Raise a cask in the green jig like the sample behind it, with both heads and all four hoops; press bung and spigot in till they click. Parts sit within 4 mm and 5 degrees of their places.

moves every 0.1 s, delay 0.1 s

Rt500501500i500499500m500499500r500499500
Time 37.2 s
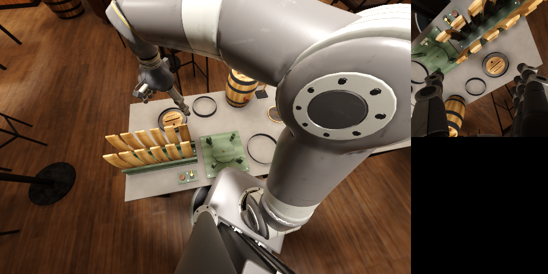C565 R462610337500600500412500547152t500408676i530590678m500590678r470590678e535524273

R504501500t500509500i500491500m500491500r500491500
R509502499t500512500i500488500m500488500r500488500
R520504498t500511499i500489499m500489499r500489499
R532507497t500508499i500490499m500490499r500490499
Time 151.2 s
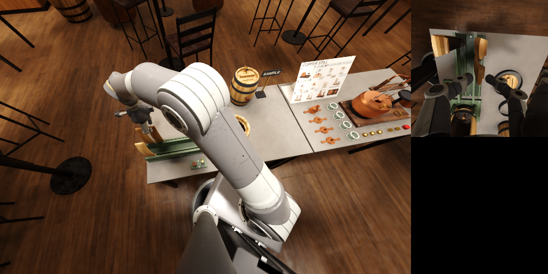C565 R425663339500600500481500598024t500475675i530625657m500522678r470625657e496548287

R501506500t500504500m500496500
Rt500504500m500496500
Rt500504500m500496500
Rt500504500m500496500
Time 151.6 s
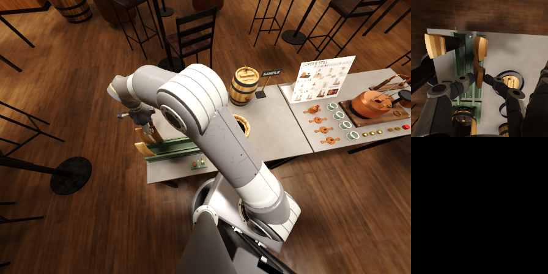C565 R425665340500600500481500598016t500479675i530625657m500518678r470625657e495549288

Rt500504500m500495500
Rt500502499i500499501m500495498r500499501
Rt500508497i500494505m500486494r500494505
Rt500513494i500493506m500479489r500493506
Rt500514494i500493506m500479490r500492506
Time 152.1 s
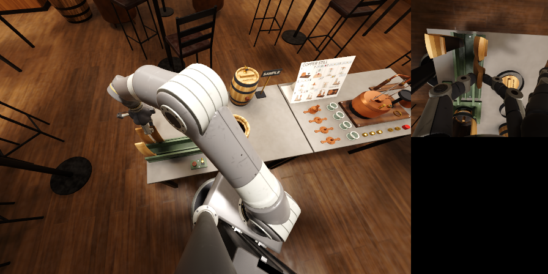C565 R425665340500600500482500598010t500481676i530622659m500515678r470622660e495549288

R500499500t500515494i500492506m500478490r500492506
R500494500i500492506r500492506
R500487499i500492506r500492505
R500475499i500492505r500492505
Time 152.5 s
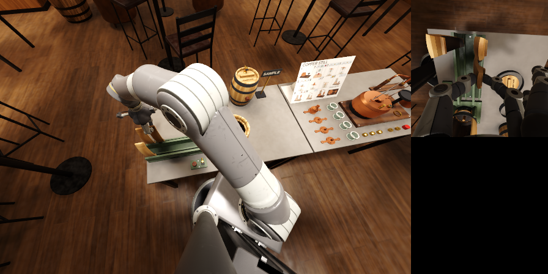C565 R425664340500600500482500598009t500482675i530613666m500514677r470612667e495549287

R502465500i500492505r500492505
R509459499500502499500i500493504r500492505
R518460498500505499500i500493504r500492505
R532469496500509500500i500494503r500493504
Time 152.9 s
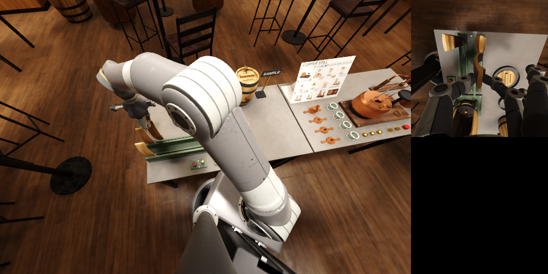C565 R428649339500600501484499599009t500482675i530604672m500514677r470603673e499543284

R545480494499513500500
R555491493499516499500i500496502
R561498494499519499500
R562500493500519499500i500497501
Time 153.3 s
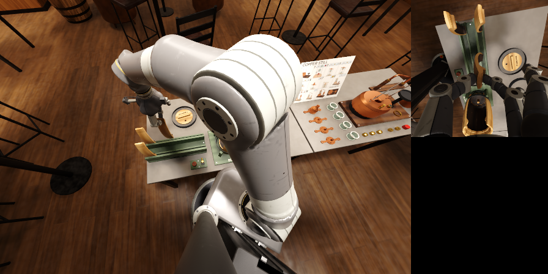C565 R448642337500600500505500600009t500482675i530598675m500514677r470597676e512532277

R563500492500519499500
R563500492499519500500
R562500493499520500500i500499500
R562500493500520499500
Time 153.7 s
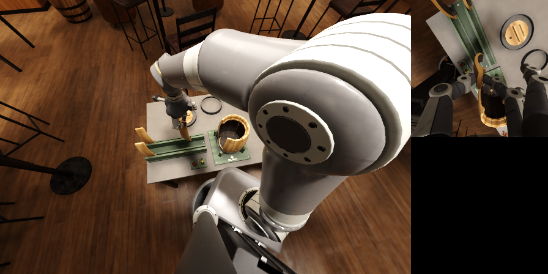C565 R476642334499600500535500594009t500482675i530596676m500514677r470597676e527523267

R562500492500519499500
R562499492499519499500
R562500493499519499500
R556500494500517499500
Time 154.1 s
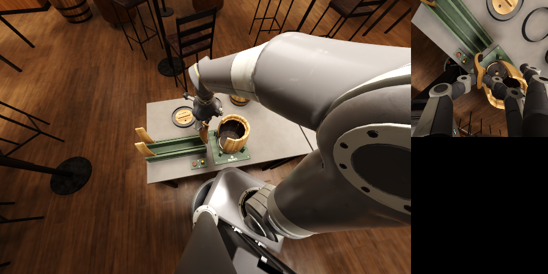C565 R503642330499600500561500579009t500482675i530595676m500514677r470597676e539519257

R547500495500514499500
R533500497500510499500
R520500498499506499500
R509499500499503499500
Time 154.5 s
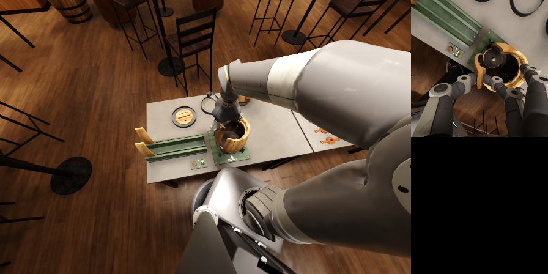C565 R521642328499600500575501566009t500482675i530595676m500514677r470597676e546517250

R502499500500501499500
hold
hold
R502502498
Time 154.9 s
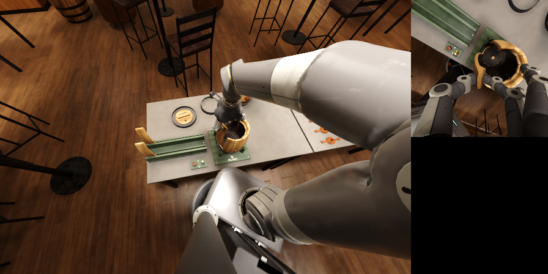C565 R523642328500600500576500565009t500482675i530595676m500514677r470597676e547517250

R503506496500499500500
R505514495
R506521495499499500500
R505526498
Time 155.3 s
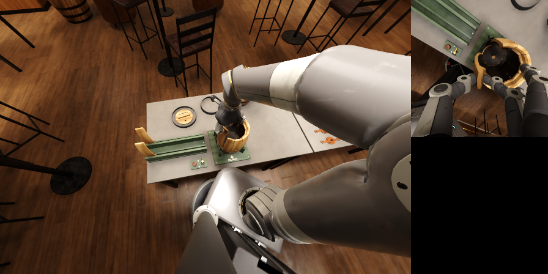C565 R525646326500600500576500565009t500482675i530595676m500514677r470597676e546517251

R503529500
R502527501
R501523500
R501518501e490503513
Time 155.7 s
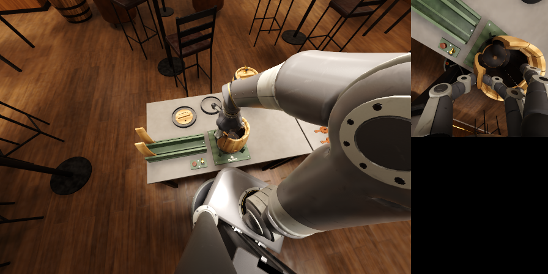C565 R526659326500600499575501566009t500482675i530595676m500514677r470597676e542519259

R501515500e491503510
R500509500
R500504500t500511496m500484494
R501501500t500504499m500494498
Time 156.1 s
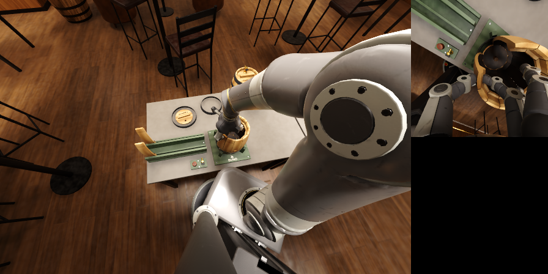C565 R526664326500600499575501566009t500482675i530595676m500514677r470597676e539520264

Rt500499500m500501500
R500501500t500498500m500502500
Rt500497500m500503500
Rt500496500m500504500
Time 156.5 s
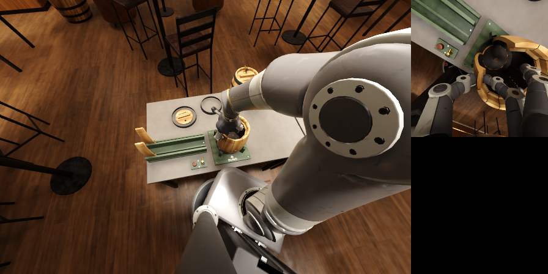C565 R526665327500600499575501566013t500480676i530595676m500517678r470597676e539520264

Rt500492500i500514493m500508500r500513492
Rt500494500i500517491r500517490
Ri500521488r500516490
Ri500516489r500516489
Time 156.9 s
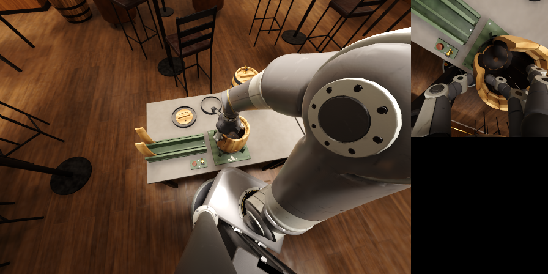C565 R526665327500600499575501566027t500474676i530608669m500524678r470610668e539521264

R500499499i500512490r500512491
R500498499i500506495
R499492500r500504496
R496485500i500504497r500502498
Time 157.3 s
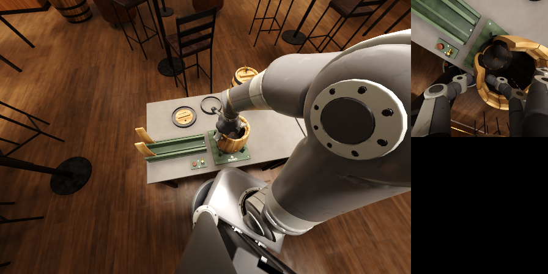C565 R526664326500600499575501566029t500473676i530620661m500525678r470623659e539520264

R486478499500498500500i500504497r500503497
R474475497500496500500r500505496
R459479496500493500500
R448486495500489500500r500503497
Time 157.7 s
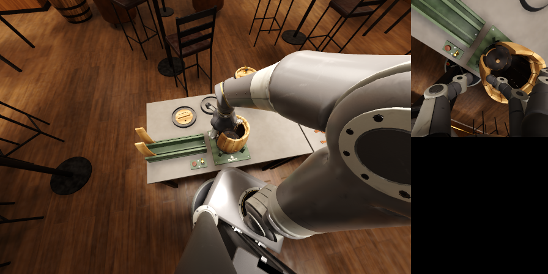C565 R518654326500600499572500569029t500473676i530624658m500525678r470623658e541519258

R441494495500486500500
R439499494500484500500
R438501493500483501500
R437501494500482501500
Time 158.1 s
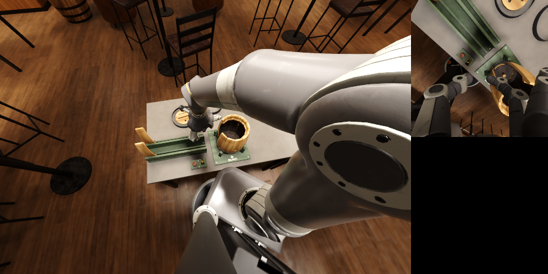C565 R492652323501600500555500583029t500473676i530624658m500525678r470625656e535520259

R438501494500482501500
R438501494500482501500
R438501494500482501500e469512511
R438501494500483501500
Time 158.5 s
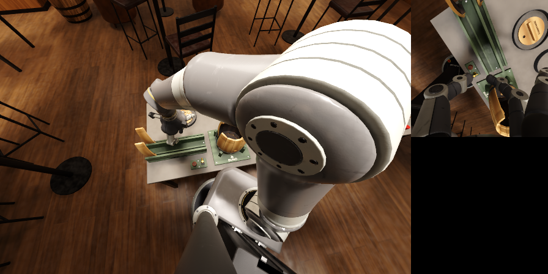C565 R464652320501600500530500595029t500473676i530624658m500525678r470625656e523524266

R437501493500483501500
R438501494500483501500
R438501494501483501500
R440502494501483501500
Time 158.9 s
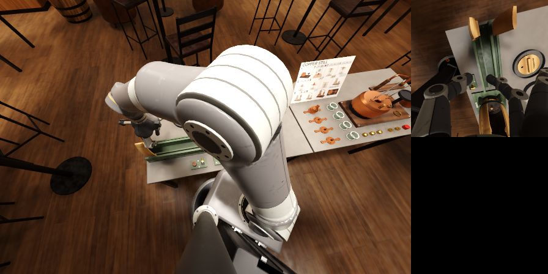C565 R436653317501600500504500600029t500473676i530624658m500525678r470625656e508532271

R449506495500485501500
R460511496500489501500
R475517499500493501500
R487521499500496501500t500504500m500496500
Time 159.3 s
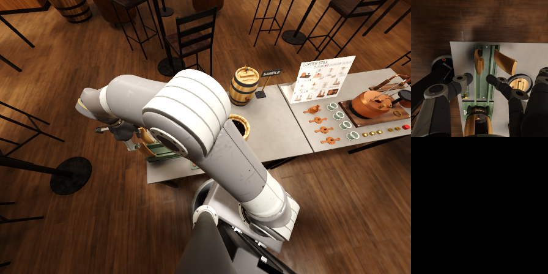C565 R415657315501600500484500599029t500473676i530624658m500525678r470625656e495542275

R496520500
R500515500t500504500m500496500
R502510500t500504500m500496500
R501506500t500504500m500496500
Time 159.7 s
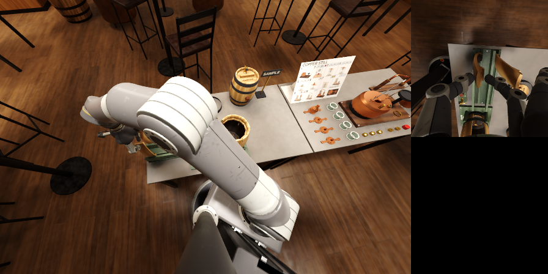C565 R413664315501600500481500598021t500477676i530624658m500521678r470625656e490547278

Rt500504500m500496500
Rt500504500m500496500
R501500500t500504500m500496500
Rt500504500m500495500
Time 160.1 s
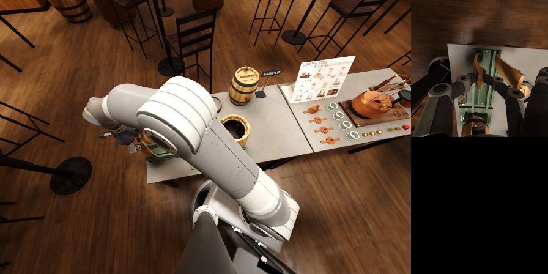C565 R413665315500600500481500598013t500481676i530624658m500517678r470625656e490547278

Rt500503499m500495498r500499501
Rt500508497i500497502m500486494r500493506
Rt500513494i500493506m500478490
Rt500514494i500491507m500478490r500493506
R500499500t500515494i500493506m500478490r500492506
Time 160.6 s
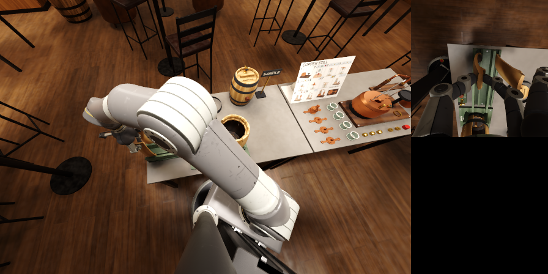C565 R413666315500600500482500598010t500482676i530619662m500515678r470620661e490547278

R500495500i500494504r500492506
R500489500i500497502r500492506
R501477500i500496502r500492505
R502465500500501500500i500495503r500492505
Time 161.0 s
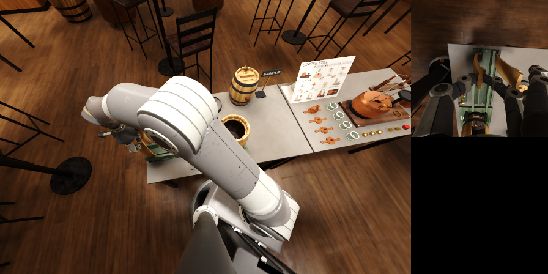C565 R413664315500600500482500598009t500483675i530610669m500515678r470612667e491546277

R508458501500503500500i500495503r500492505
R516459504500507500500i500494503r500492504
R529468508500515500500
R542480510500522500500
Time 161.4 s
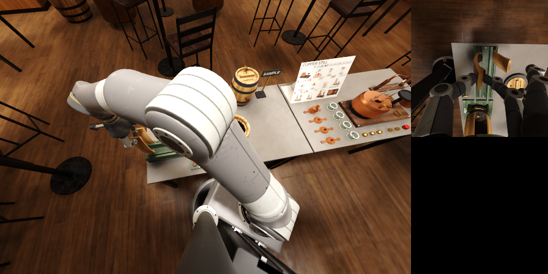C565 R416647316500600500487500599009t500483675i530604672m500515678r470602673e498539274

R552490513500528500500i500495502r500496502
R558497515500532499500
R560500515499534499500i500495502r500496502
R560500515499534500500
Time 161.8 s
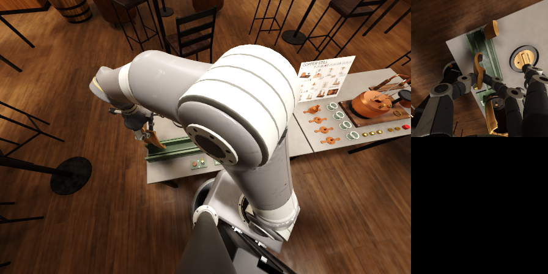C565 R438642321500600501528499596009t500483675i530598675m500515678r470597676e511530269

R561500515500534500500
R561499515500534499500
R560499515500534499500
R560500516500534499500
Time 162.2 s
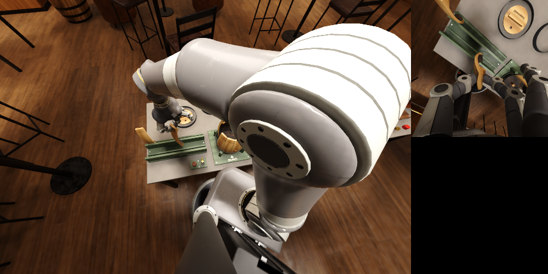C565 R465642328499600500573500568009t500483675i530595676m500515678r470595677e523524265

R561500515500534499500
R560500515500533499500
R560500515500533499500
R559500515500533499500
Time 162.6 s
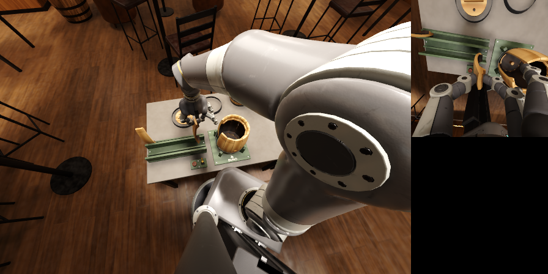C565 R492642335500600500597500522009t500483675i530595676m500515678r470595677e532521261

R554500514500530499500
R546500512500526500500
R532499508500518500500
R519499505500511499500
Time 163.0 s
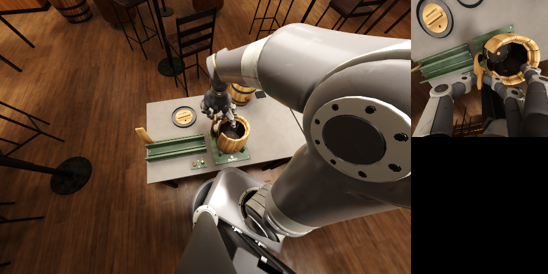C565 R515642341499600500597501476009t500483675i530595676m500515678r470595677e538520261

R508500502
R502500501500501499500
hold
hold
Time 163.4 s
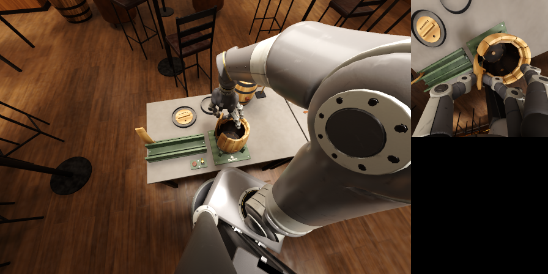C565 R521642342500600500594500466009t500483675i530595676m500515678r470595677e539520261

R500502502
R501506505
R502513507e489504511
R502521508
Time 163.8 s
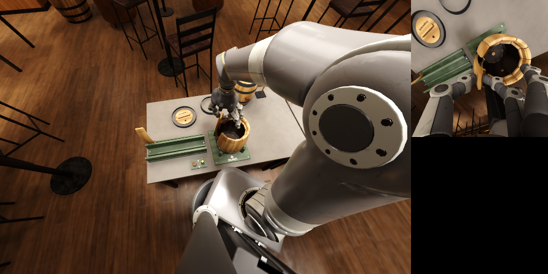C565 R521643344500600500594500466009t500483675i530595676m500515678r470595677e538520263

R502527504
R503529501
R503527499
R502523499
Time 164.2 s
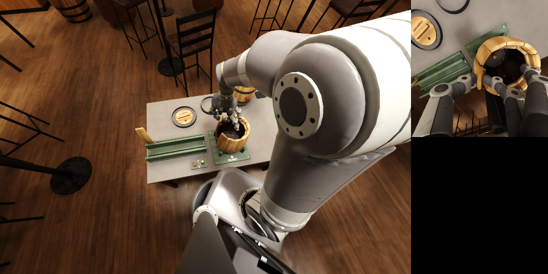C565 R522655346501600500594499466009t500483675i530595676m500515678r470595677e532523270

R501519500
R501515499
R501508499
R501504500t500511496m500483493
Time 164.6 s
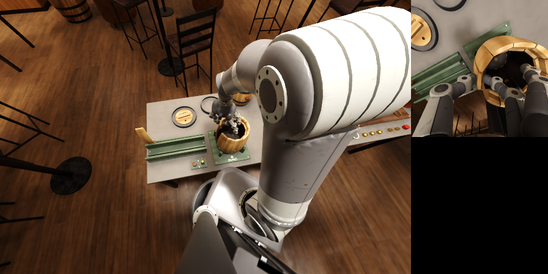C565 R522664345500600500594499466009t500483675i530595676m500515678r470595677e529526275

Rt500504499m500494498
R500501500t500499500m500501500
Rt500498500m500502500
Rt500497500m500503500
Rt500496500m500504500
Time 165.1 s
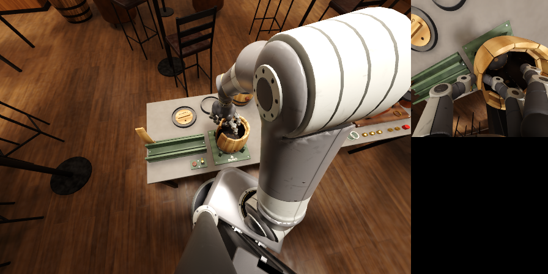C565 R522665346500600500594500466012t500481676i530595676m500517678r470595677e529526276

Rt500492500i500514493m500508500r500515492
Ri500520489m500506500r500522487
Rt500495500i500520488r500523486
Ri500515489r500515489
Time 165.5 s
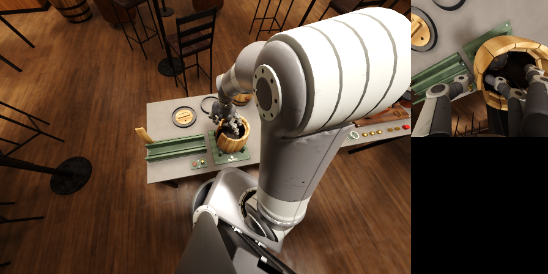C565 R522665345500600500594500466025t500475676i530606671m500524678r470606671e529526276

Ri500511491r500510492
R500498500r500506495
R499491500
R496484499500499500500i500502498
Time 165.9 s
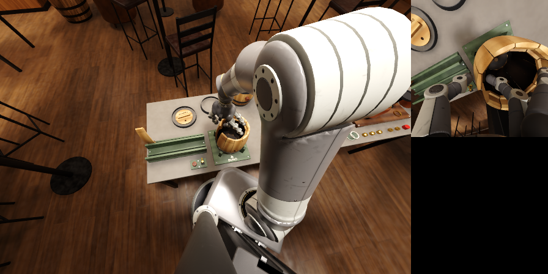C565 R522665345500600500594500466028t500473676i530622659m500525678r470623659e529526276

R487478498500497500500r500500499
R475475498500494500500i500501499
R460479497500486500500r500501499
R448486496500478500500r500503497
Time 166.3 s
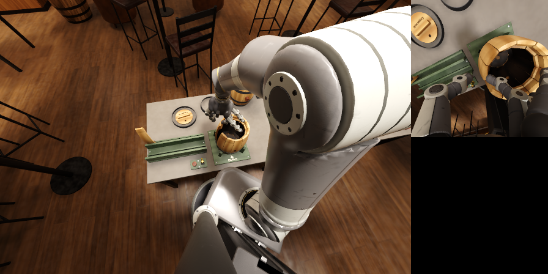C565 R516656345500600500596500471028t500473676i530624657m500525678r470622660e530524270

R441494496499471500500r500503497
R438499495499467500500r500505496
R437501495500465500500r500503497
R437501495500464501500
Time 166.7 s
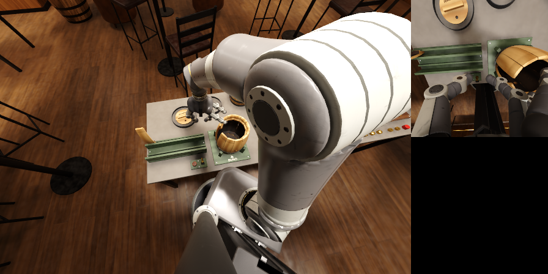C565 R491652343501600500599499513028t500473676i530624657m500525678r470620661e525525270

R437501495500464501500r500504496
R438501496500465501500r500503497
R438501495500465501500
R438500494500465501500
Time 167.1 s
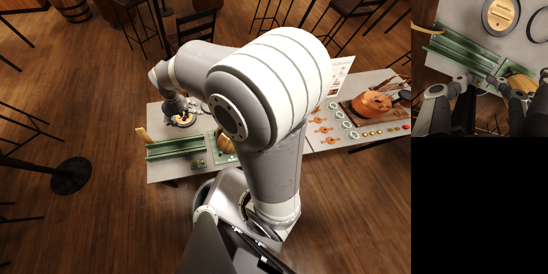C565 R463652341501600500578499563028t500473676i530624657m500525678r470620661e515530275

R438500495500465501500r500503497
R438501496500465501500
R438501495500465501500r500503497
R439502495500466501500r500506494
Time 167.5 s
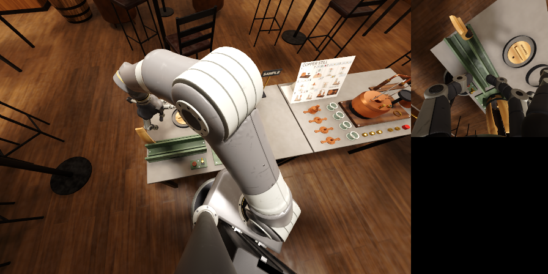C565 R436653339501600500533500594028t500473676i530624657m500525678r470618662e503540282

R448507496500471501500
R460512497500477501500r500507494
R475517499501485501500
R488520500501493501500t500504500m500496500
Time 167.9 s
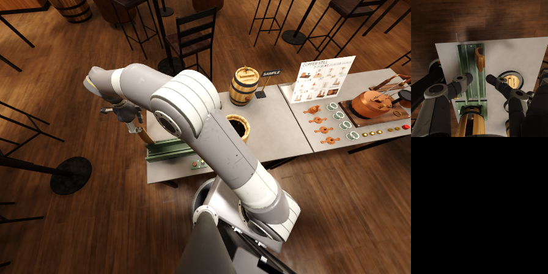C565 R413656336501600499489501599028t500473676i530624657m500525678r470620662e491553287

R496520500500497501500t500505500m500495500
R499516500t500505500
R501510500t500505500m500495500
R501505500t500505500m500495500
